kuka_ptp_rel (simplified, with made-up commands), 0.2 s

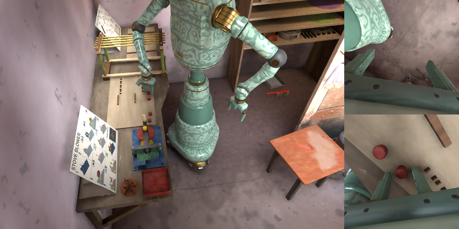R joints 39 31 -91 86 64 -73 -122, 315 -157 835, 0 0 -100, 50 -87 0, 44. L joints -44 54 -38 99 6 -34 70, -22 360 797, 6 -4 -100, 8 100 -4, 110. Torso joints 536. Base. Camera 952 1034 2020, -39 -56 -73, -79 61 -4

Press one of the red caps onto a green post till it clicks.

R: PTP_REL {A1 -0.33, A2 -0.50, A3 -0.06, A4 -1.18, A5 -0.39, A6 0.81, A7 -0.59}
